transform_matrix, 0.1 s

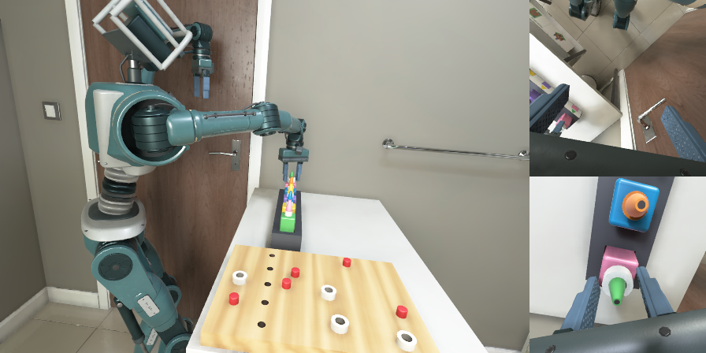R 592 -18 125, 0 0 -100, -99 14 0, 44. L 266 147 427, 0 0 -100, 0 100 0, 110. Base. Camera -46 -980 479, 45 84 -29, 89 -45 7
right matrix: -0.144 -0.990 0.004 0.592 -0.990 0.144 0.001 -0.018 -0.002 -0.004 -1.000 0.125; gripper: 0.044
left matrix: -1.000 0.000 0.000 0.266 0.000 1.000 -0.004 0.147 0.000 -0.004 -1.000 0.427; gripper: 0.110
base: 0.000 0.000 0.000

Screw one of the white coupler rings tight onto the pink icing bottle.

right matrix: 0.349 -0.937 0.004 0.592 -0.937 -0.349 -0.003 -0.017 0.004 -0.003 -1.000 0.125
